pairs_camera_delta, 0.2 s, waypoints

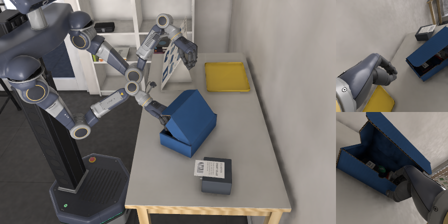R 3 62 1328, 32 83 45, 77 5 -64, 22, tips 15 28 124, 21 65 126, 4 66 126, -13 66 122, -27 68 109. L 100 -215 1349, 21 83 52, -72 -23 65, 0, tips 15 -41 124, 23 -50 125, 7 -50 125, -10 -41 61, -21 -40 55. Base. Camera 1768, -5 -76 -65

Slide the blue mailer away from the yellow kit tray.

R: position x=+0 y=+0 z=+0 grip=-9 thumb thumb_x=+0 thumb_y=+4 thumb_z=+0 index index_x=+0 index_y=-6 index_z=+0 middle middle_x=+0 middle_y=-6 middle_z=+0 ring ring_x=+0 ring_y=-5 ring_z=+0 little little_x=+0 little_y=-5 little_z=+0 | L: position x=+0 y=+0 z=+0 rotation rx=+0.1 ry=+0.0 rz=+0.0 thumb thumb_x=+0 thumb_y=-4 thumb_z=-2 index index_x=-1 index_y=+2 index_z=-1 middle middle_x=+0 middle_y=+2 middle_z=-1 ring ring_x=+0 ring_y=+0 ring_z=+0 little little_x=+0 little_y=+0 little_z=+0 | base forward=+0 left=+0 turn_left=+0.0
